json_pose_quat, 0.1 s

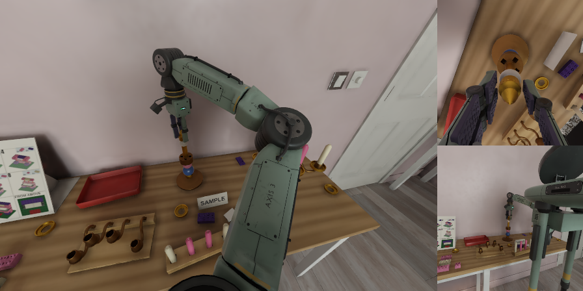R 736 13 260, 0 1 -100, -89 -46 0, 35. Base. Camera 241 -19 561, 78 -18 -59, -22 -98 0
{"arm": {"position": [0.736, 0.013, 0.260], "rotation": [0.003, -0.854, 0.521, 0.001], "gripper": 0.035}, "base": [0.000, 0.000, 0.000]}

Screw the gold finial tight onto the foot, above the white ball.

{"arm": {"rotation": [0.003, -0.951, 0.309, 0.002]}}
